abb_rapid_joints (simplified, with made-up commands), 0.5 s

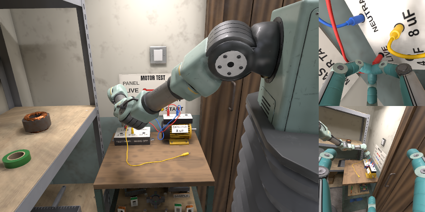R joints 44 36 -1 107 -91 99 -135, 449 -158 519, 3 100 -9, 95 -6 -29, 142, tips 0 -82 147, 71 41 147, -71 41 147. L joints 23 47 12 54 66 -71 1, 517 691 96, 54 15 -83, -79 -25 -56, 0, tips 0 4 134, 7 -3 135, -7 -3 135. Torso joints 492. Base. Camera -415 251 558, 91 24 -35, 25 -97 -2
T_ROB_R: MoveAbsJ [43.8,35.7,-1.4,107.3,-90.6,99.0,-135.4], v10, fine, tool0;
T_ROB_R: g_MoveTo 142.1;
T_ROB_R: Set_thumb [0.0,-81.8,146.7];
T_ROB_R: Set_index [70.7,40.8,146.7];
T_ROB_R: Set_middle [-70.7,40.8,146.7];
T_ROB_L: MoveAbsJ [23.1,47.0,12.4,53.5,66.3,-71.2,0.6], v10, fine, tool0;
T_ROB_L: g_MoveTo 0.0;
T_ROB_L: Set_thumb [0.0,4.5,134.1];
T_ROB_L: Set_index [6.6,-2.8,134.7];
T_ROB_L: Set_middle [-6.6,-3.0,134.9];
Set_torso [492.4];
Set_base [0.0,0.0,0.0];

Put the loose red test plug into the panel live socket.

T_ROB_R: MoveAbsJ [44.1,35.5,-1.9,106.9,-90.8,98.9,-135.4], v10, fine, tool0;
T_ROB_L: MoveAbsJ [25.5,45.6,11.1,46.9,65.2,-67.7,-4.2], v60, fine, tool0;
T_ROB_L: g_MoveTo 30.6;
T_ROB_L: Set_thumb [0.0,-16.8,112.9];
T_ROB_L: Set_index [-22.9,13.5,101.1];
T_ROB_L: Set_middle [22.9,13.2,100.8];
Set_base [-0.1,-0.1,0.0];
